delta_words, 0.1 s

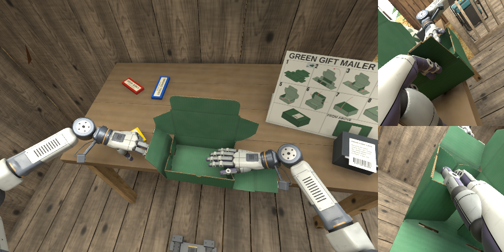R 85 725 307, -47 88 -5, -87 -45 23, 29, tips 54 104 75, 27 143 97, 5 153 102, -18 144 97, -40 123 85. L -245 655 361, 37 93 -6, -92 38 14, 96, tips 16 12 123, 24 -106 124, 6 -104 125, -10 -40 66, -21 -39 60. Base. Camera 1533, -8 80 60, 100 10 0

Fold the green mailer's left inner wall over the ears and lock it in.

R down 12 tipnear 1 tipright 1 open 1t498499503i500500500m500500500r500500501l500500500 L right 1 down 2 away 1 tipaway 0t500500500i500500500m501498500r500500500l500500500 B500500500
